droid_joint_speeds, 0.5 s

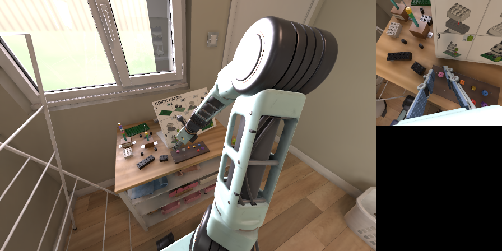R joints 53 16 36 127 31 25 -79, 483 -54 67, 39 26 -88, 55 -84 0, 30. Torso joints 146. Base. Camera -1 99 597, 72 -33 -60, -42 -91 0

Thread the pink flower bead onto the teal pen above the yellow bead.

[0.00, 0.13, 0.01, 0.04, 0.01, -0.15, -0.07, 0.78, 0.000, 0.000, 0.000, 0.000]
